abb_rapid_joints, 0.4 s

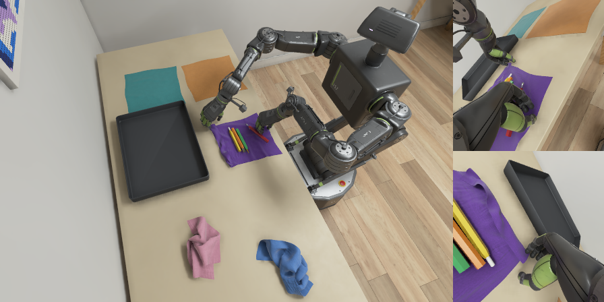R joints 97 22 -104 66 77 -59 27, 654 -130 800, -4 -22 -97, 94 34 -11, 41, tips 15 20 124, 21 77 126, 4 74 125, -13 75 121, -27 76 109. L joints 95 22 -98 114 58 -69 73, 432 -30 795, -4 1 -100, -89 46 4, 10, tips 15 -34 125, 21 -59 125, 4 -60 125, -13 -60 122, -28 -62 109. Torso joints 255. Base. Camera 861 637 1835, -17 -49 -85, -95 32 0
T_ROB_R: MoveAbsJ [96.6,21.7,-103.9,65.8,76.5,-58.5,26.9], vmax, fine, tool0;
T_ROB_R: g_MoveTo 40.8;
T_ROB_R: Set_thumb [14.8,19.7,124.3];
T_ROB_R: Set_index [21.1,76.7,126.0];
T_ROB_R: Set_middle [3.6,74.3,125.1];
T_ROB_R: Set_ring [-12.8,74.6,121.5];
T_ROB_R: Set_little [-27.0,76.4,109.3];
T_ROB_L: MoveAbsJ [94.6,22.0,-98.3,113.8,58.4,-68.7,72.7], vmax, fine, tool0;
T_ROB_L: g_MoveTo 9.7;
T_ROB_L: Set_thumb [14.7,-34.5,124.6];
T_ROB_L: Set_index [20.9,-58.9,124.8];
T_ROB_L: Set_middle [3.9,-59.6,125.1];
T_ROB_L: Set_ring [-12.7,-60.2,121.7];
T_ROB_L: Set_little [-28.0,-62.4,109.2];
Set_torso [254.8];
Set_base [0.0,0.0,0.0];

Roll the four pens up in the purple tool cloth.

T_ROB_R: MoveAbsJ [98.1,18.3,-101.6,62.7,79.4,-63.3,28.9], vmax, fine, tool0;
T_ROB_R: g_MoveTo 33.2;
T_ROB_R: Set_thumb [14.8,23.7,124.3];
T_ROB_R: Set_index [20.6,72.1,125.4];
T_ROB_R: Set_middle [3.6,70.3,125.1];
T_ROB_R: Set_ring [-12.8,70.6,121.5];
T_ROB_R: Set_little [-27.0,72.4,109.3];
T_ROB_L: MoveAbsJ [94.5,22.0,-98.3,113.9,58.3,-68.7,72.8], vmax, fine, tool0;
T_ROB_L: g_MoveTo 9.3;
T_ROB_L: Set_thumb [14.5,-33.9,123.9];
T_ROB_L: Set_index [20.8,-59.9,125.2];
T_ROB_L: Set_middle [3.9,-58.7,125.2];
T_ROB_L: Set_ring [-12.7,-60.9,121.7];
Set_base [0.1,-0.2,0.0];
